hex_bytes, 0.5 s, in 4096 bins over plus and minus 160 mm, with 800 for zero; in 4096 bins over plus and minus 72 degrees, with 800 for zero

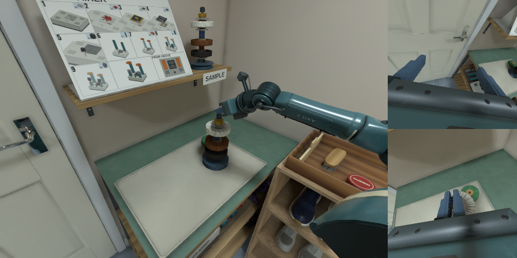R 100 287 585, -46 55 70, 84 1 55, 6. L -530 124 9, -24 48 85, 95 -5 30, 110. Base. Head -27 32. Camera 552, 0 53 85, 100 0 0

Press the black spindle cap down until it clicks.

8077FF7FF800800800B58800800800800800800000800800800800800
